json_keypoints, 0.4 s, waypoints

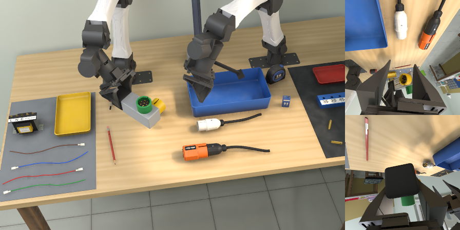R 315 -308 150, 43 48 -76, -70 71 6, 56. L 349 -43 160, 16 -46 -87, 96 -15 26, 58. Camera 1383 -205 1250, -66 4 -75, 12 99 -6
{"right": {"points": [263.5, -366.3, 241.9, 341.0, -335.4, 147.6, 288.1, -281.2, 152.5]}, "left": {"points": [328.8, 12.0, 264.2, 385.8, -48.9, 169.6, 311.5, -37.6, 149.6]}}

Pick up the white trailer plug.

{"right": {"points": [264.1, -368.0, 242.2, 338.5, -333.5, 148.6, 292.3, -286.7, 152.3]}, "left": {"points": [380.5, 21.5, 170.0, 409.5, -7.3, 50.7, 332.3, -12.0, 58.3]}}
